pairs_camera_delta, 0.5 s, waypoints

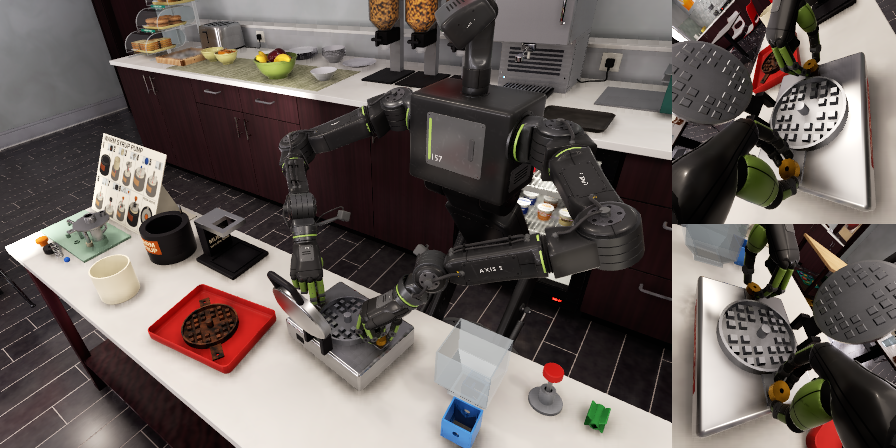R -45 176 1101, 9 84 54, 7 53 -84, 19, tips 14 31 124, 24 65 125, 6 64 125, -10 40 59, -21 40 53. L 98 245 967, 9 84 53, 99 0 -17, 19, tips 16 -30 124, 23 -65 125, 5 -64 125, -9 -40 58, -21 -40 53. Base. Camera 1626, -8 -83 -54

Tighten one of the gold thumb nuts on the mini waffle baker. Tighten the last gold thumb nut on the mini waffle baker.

R: position x=+2 y=+0 z=-1 rotation rx=+3.3 ry=+31.3 rz=+20.0 grip=-15 thumb thumb_x=+4 thumb_y=+15 thumb_z=-5 index index_x=-2 index_y=-8 index_z=-2 middle middle_x=-1 middle_y=-6 middle_z=-2 ring ring_x=-1 ring_y=+2 ring_z=-3 little little_x=+0 little_y=+2 little_z=-2 | L: position x=+0 y=+2 z=+1 rotation rx=+3.8 ry=+31.7 rz=+20.1 grip=-15 thumb thumb_x=-1 thumb_y=-13 thumb_z=-4 index index_x=-1 index_y=+7 index_z=-2 middle middle_x=+1 middle_y=+5 middle_z=-2 ring ring_x=-1 ring_y=-1 ring_z=-1 little little_x=+0 little_y=+0 little_z=-1 | base forward=+0 left=+0 turn_left=+0.0
